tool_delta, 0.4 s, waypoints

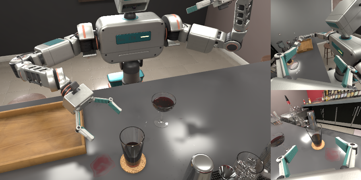R -108 549 499, 75 44 -49, -54 0 -84, 144. L 258 279 973, -94 30 -16, -3 40 92, 144. Camera 694, -1 61 79, 100 1 0

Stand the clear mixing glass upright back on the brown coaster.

R504500490501500500500 L500500500
